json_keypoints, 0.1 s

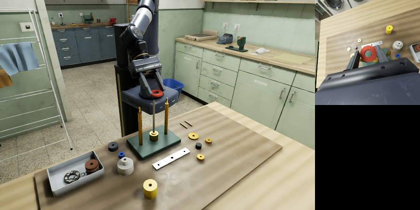R 417 -341 1073, 70 -13 -71, -19 -98 -1, 49. Base. Camera 849 -804 1360, -59 65 -48, 73 68 1
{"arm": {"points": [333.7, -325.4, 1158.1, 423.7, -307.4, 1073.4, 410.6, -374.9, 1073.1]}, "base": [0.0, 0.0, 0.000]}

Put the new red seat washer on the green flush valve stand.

{"arm": {"points": [330.6, -331.0, 1132.8, 420.0, -318.3, 1048.2, 407.4, -377.9, 1047.8]}}
